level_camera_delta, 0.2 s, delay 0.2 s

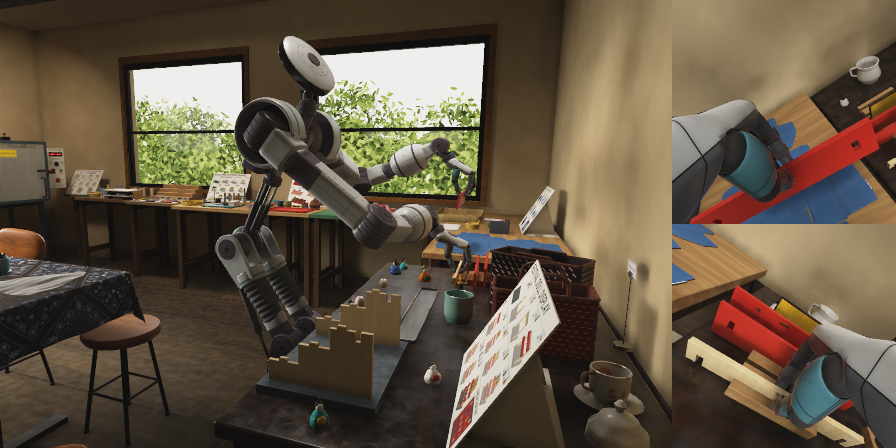R 510 449 1748, 11 99 -5, 93 -12 -35, 4, tips 21 43 152, 30 67 155, 6 68 154. L 603 163 2074, 0 100 -1, -94 0 35, 3, tips 21 -45 153, 30 -68 154, 5 -69 154. Base. Camera 496, 0 15 99, 100 -1 0

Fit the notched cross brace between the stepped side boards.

R500479500500500500496t502514496i499488495m500495498 L500499500500500500497t502485495i500509497m500505498
